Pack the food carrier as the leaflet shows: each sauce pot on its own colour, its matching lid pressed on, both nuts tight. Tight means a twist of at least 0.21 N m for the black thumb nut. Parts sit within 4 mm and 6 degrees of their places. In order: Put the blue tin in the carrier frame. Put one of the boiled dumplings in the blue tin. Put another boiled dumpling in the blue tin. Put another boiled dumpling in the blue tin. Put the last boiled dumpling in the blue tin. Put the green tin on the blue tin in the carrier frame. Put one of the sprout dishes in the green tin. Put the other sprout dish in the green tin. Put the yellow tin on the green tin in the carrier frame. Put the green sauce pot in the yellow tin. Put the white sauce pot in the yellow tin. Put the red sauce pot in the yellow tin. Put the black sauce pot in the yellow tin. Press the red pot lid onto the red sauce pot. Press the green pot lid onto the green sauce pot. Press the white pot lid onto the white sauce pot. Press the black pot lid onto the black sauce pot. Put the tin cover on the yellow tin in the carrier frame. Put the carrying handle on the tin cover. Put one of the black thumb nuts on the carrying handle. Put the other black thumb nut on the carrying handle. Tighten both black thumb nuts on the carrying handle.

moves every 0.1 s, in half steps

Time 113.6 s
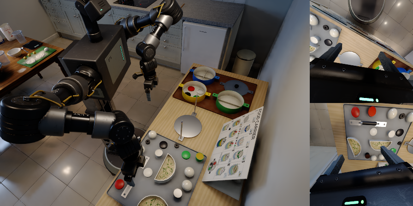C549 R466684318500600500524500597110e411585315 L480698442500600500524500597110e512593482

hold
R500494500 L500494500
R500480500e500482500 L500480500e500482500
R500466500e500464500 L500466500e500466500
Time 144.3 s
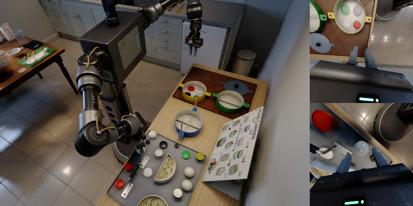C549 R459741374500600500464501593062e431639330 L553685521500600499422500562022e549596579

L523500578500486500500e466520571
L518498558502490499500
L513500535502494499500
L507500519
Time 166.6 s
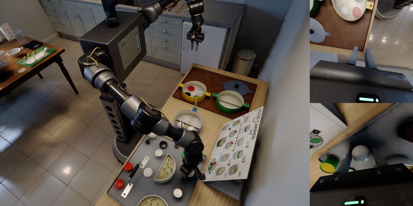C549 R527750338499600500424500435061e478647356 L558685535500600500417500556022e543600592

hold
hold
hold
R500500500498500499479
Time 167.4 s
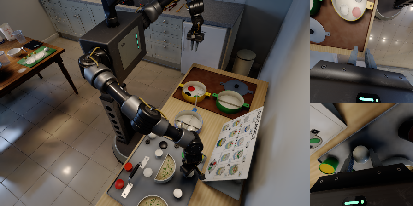C549 R527751338500600499424500435043e478647356 L557685535500600500417500556022e543600592

R500500500
hold
hold
R499488502
R500476506500498500500
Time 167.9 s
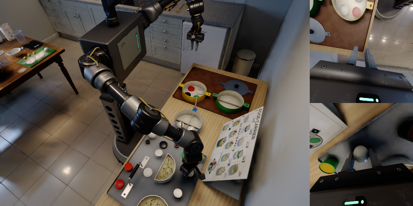C549 R527750338500600500424500434041e478647356 L558685535500600500417500556022e543600592

R506460521501492498500
R511450541500484500500
R518442566502476501500
R523440584502470501500
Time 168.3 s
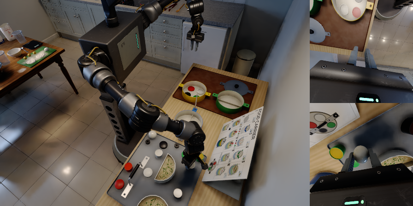C549 R530740347500600500433500426042e477638353 L557685535500600500417500556022e543600592

R525440593500466500500
R526440597500464500500
R524440597500466500500
R524440595502466501500
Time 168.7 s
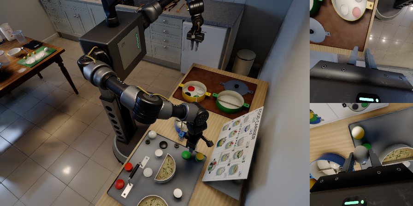C549 R535728366501600500452500412042e481629356 L558685535500600500417500556022e543600591

R524440595500466500500
R525442593500466500500e535452544
R524442595499466502500
R524440595501464502500
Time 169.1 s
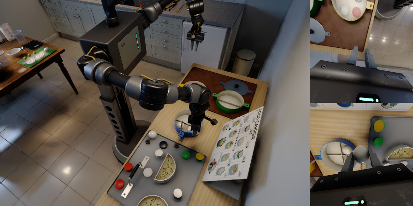C549 R539717385500600500475500403042e488620364 L558685535500600500417500556022e543600591

R524440597502464501500
R524440595500466500500
R524442595500466500500
R525444593500466500500
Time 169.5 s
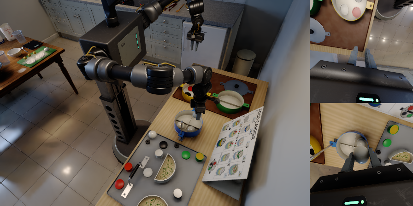C549 R544705404500600500499500400042e494612375 L557685535500600500417500556022e543600591

R523446586502468501500
R520454575500472500500
R515468556500480500500
R509484540500486500500
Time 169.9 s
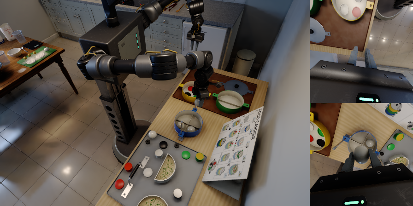C549 R548697418500600500516500401042e499606387 L558685535500600500417500556022e543600591

R504500520500492500500
R502510507
hold
R500504500
